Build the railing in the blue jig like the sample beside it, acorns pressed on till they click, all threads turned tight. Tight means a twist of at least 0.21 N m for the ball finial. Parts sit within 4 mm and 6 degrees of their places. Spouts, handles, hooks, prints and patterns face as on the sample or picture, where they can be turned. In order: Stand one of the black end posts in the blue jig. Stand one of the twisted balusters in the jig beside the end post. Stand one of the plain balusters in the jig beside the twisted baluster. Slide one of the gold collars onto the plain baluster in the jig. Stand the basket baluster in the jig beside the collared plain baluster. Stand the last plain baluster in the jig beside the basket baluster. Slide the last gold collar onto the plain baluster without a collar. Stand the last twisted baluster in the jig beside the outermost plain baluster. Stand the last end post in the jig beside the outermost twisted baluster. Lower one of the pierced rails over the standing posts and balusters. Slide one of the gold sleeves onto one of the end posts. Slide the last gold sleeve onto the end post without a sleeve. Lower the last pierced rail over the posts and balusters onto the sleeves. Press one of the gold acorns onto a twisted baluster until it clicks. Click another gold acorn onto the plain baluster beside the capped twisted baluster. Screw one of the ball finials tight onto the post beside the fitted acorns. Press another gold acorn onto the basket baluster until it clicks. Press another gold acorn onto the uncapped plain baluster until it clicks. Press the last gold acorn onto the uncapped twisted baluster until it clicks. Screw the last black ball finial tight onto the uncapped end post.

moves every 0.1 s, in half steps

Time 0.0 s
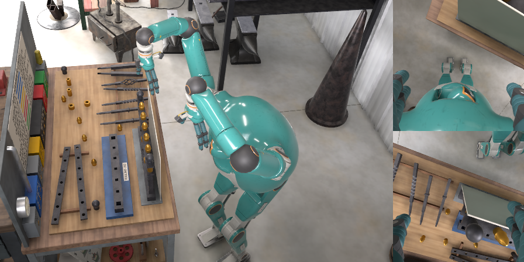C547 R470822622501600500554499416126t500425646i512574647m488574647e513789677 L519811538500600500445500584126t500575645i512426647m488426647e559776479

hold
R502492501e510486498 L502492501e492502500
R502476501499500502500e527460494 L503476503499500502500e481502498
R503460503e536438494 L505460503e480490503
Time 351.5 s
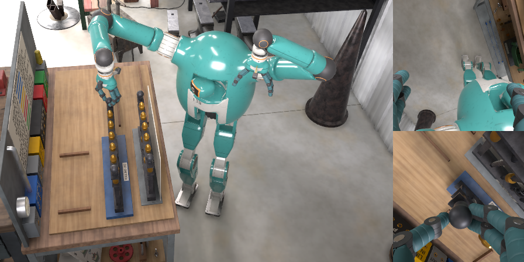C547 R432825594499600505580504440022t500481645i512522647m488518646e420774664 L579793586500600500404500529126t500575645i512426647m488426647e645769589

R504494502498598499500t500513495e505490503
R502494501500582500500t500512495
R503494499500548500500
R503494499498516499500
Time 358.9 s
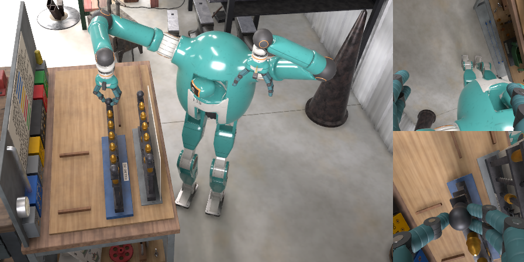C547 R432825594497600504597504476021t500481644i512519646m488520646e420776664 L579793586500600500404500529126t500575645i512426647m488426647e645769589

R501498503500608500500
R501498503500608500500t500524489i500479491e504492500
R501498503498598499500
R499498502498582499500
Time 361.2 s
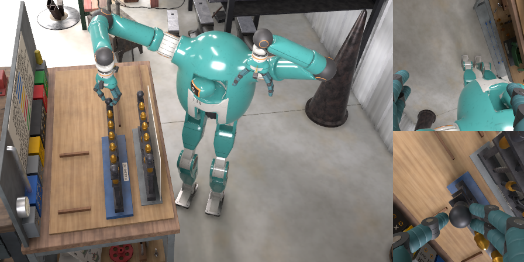C547 R432824594497600505596504472027t500478644i512522646m488523646e420775664 L579793586500600500404500529126t500575645i512426647m488426647e645769589

R501500498500392500500i500500499
R500498500502392501500e497504505
R501500498502392501500
R501500498500390500500
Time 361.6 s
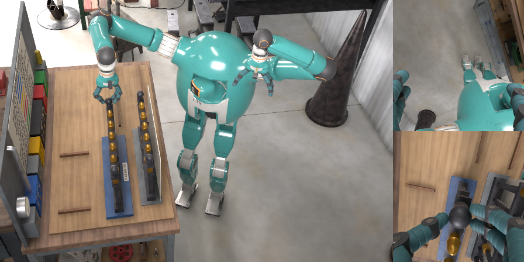C547 R432824594494600501586504551027t500478644i512523646m488523646e419777665 L579793586500600500404500529126t500575645i512426647m488426647e645769589

R501500498500392500500e498502508
R500500500500392500500
R502498501502392501500i500499501
R502500501502392501500
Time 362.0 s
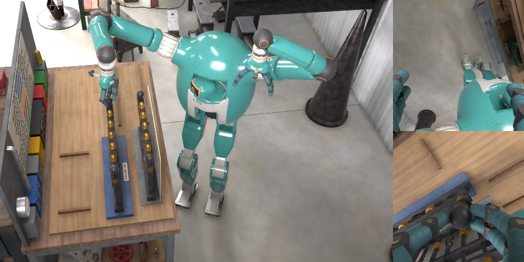C547 R433824593495600497522504597028t500478644i512523646m488523646e418778667 L579793586500600500404500529126t500575645i512426647m488426647e645769589

R503500499500392500500
R502500501501390498500
R502500501502392501500e499502502
R500500500500392500500i500499499
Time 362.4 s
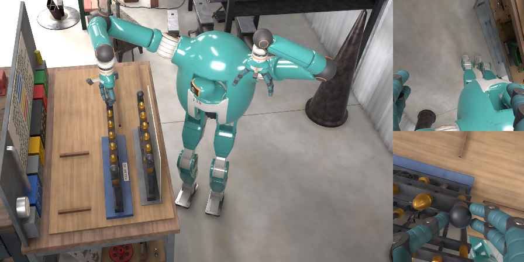C547 R433824593499600495444504583028t500478644i512523647m488523646e417780668 L579793586500600500404500529126t500575645i512426647m488426647e645769589

R502500501500390500500
R499502502502390501500
R499500502502390501500e500502496
R501500503500392500500i500501500
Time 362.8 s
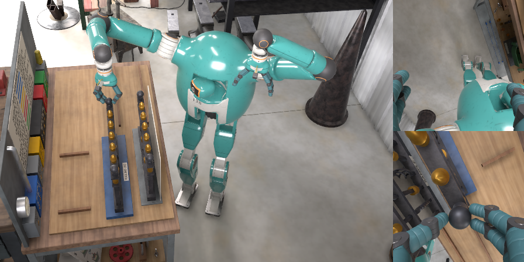C547 R433824594503600496401504515027t500478644i512522646m488523646e417781668 L579793586500600500404500529126t500575645i512426647m488426647e645769589

R501498503500392500500
R499500502500392500500m500500499
R498502499500392500500e501500489
R497500501502390501500
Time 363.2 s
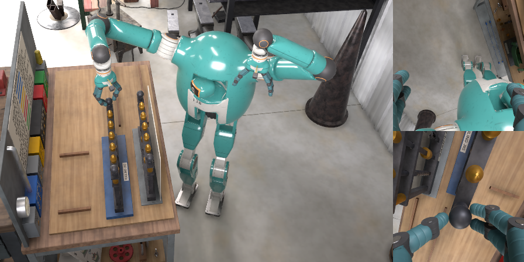C547 R433824594506600499421504439028t500478644i512523646m488523646e417782666 L579793586500600500404500529126t500575645i512426647m488426647e645769589

R499500502502390501500
R500502500502392501500t500498501m500501501
R498500499500404500500e503500490
R498500499500420500500
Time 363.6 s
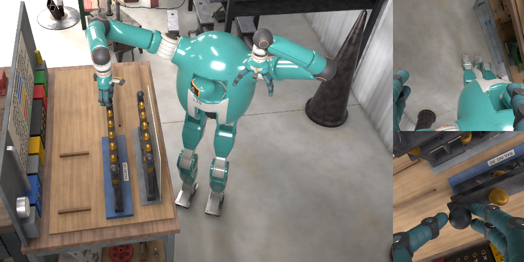C547 R433824594504600503480504402029t500477645i512523646m488524646e417782664 L579793586500600500404500529126t500575645i512426647m488426647e645769589

R499498502500452500500t500498500i500501500
R499498502500482500500t500498500
hold
Rm500501500
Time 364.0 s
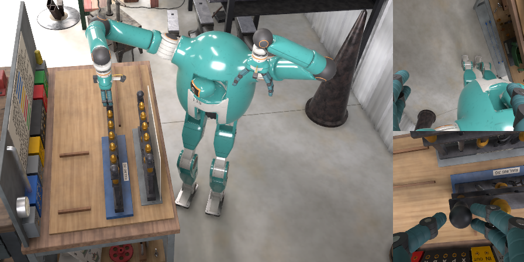C547 R432824595503600504510504401032t500475645i512524646m488524646e417783664 L579793586500600500404500529126t500575645i512426647m488426647e645769589

hold
hold
R500502500i500501501
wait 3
R502502501t500504501i500495500m500495500
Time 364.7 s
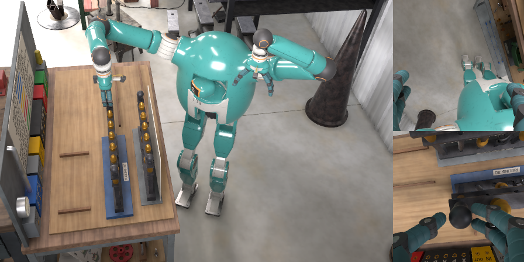C547 R432825595503600504510504401033t500475645i512525647m488525647e417783664 L579793586500600500404500529126t500575645i512426647m488426647e645769589

hold
Rt500504500i500494500m500495500
R500500500500506500500t500503499i500497499m500497499
R500500500500534500500t500511496i500491497m500491497
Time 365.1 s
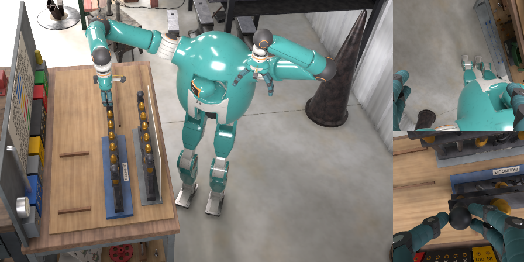C547 R433825594503600504505504400026t500479645i512521647m488522647e417783664 L579793586500600500404500529126t500575645i512426647m488426647e645769589

R502500501500566500500t500518492i500486494m500486495
R502500501500590500500t500519491i500485494m500485494e503494508
R502500501500604500500t500519492i500484494m500484494
R502498501498608499500t500520491i500483494m500482494
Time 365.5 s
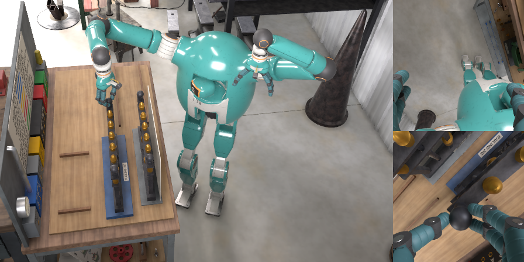C547 R433825594505600502449504414022t500481644i512520646m488521646e417782665 L579793586500600500404500529126t500575645i512426647m488426647e645769589

R503498499498610499500t500522489i500481492m500480492
R501498498498610499500e501496512
R501498498499608502500
R501498498499608502500t500523489i500480492
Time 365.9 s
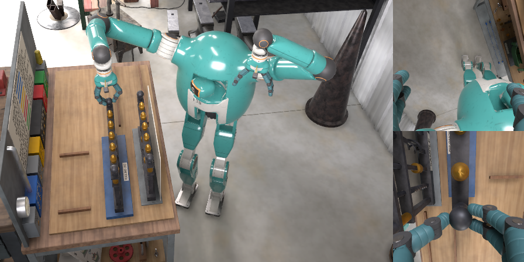C547 R433825594504600497401504489022t500481644i512520646m488520646e417782667 L579793586500600500404500529126t500575645i512426647m488426647e645769589

R501498498500610500500m500479492e504492506
R501498498498610499500
R501498498499608502500
R500498500499608502500
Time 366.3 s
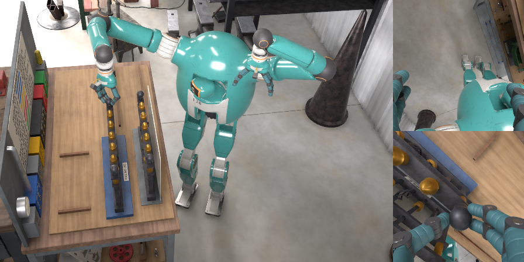C547 R433825594501600495425504565022t500481644i512520646m488520646e417781668 L579793586500600500404500529126t500575645i512426647m488426647e645769589

R501498498500610500500
R498498499500610500500e506488496
R498498499500608500500
R500498500500610500500
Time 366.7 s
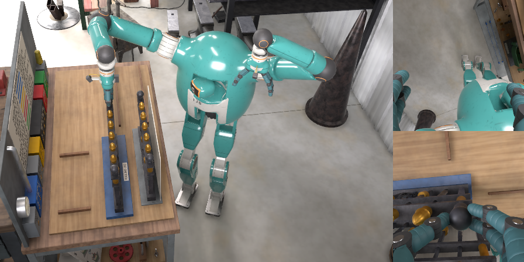C547 R433825593497600496496504600022t500481644i512520646m488520646e418779668 L579793586500600500404500529126t500575645i512426647m488426647e645769589

R500498500500608500500
R498498499500610500500e505490494
R500498500500610500500
R500498500500608500500
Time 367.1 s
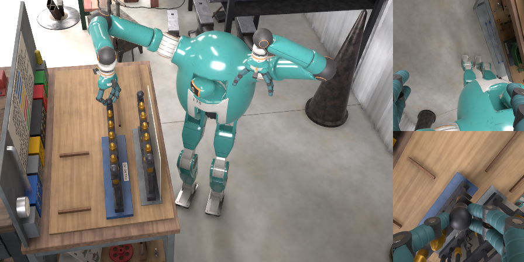C547 R432825594495600500571504571022t500481644i512520646m488520646e419777666 L579793586500600500404500529126t500575645i512426647m488426647e645769589

R500498500500608500500
R500498500500610500500e507488495
R500498500498610499500
R500498500498608499500
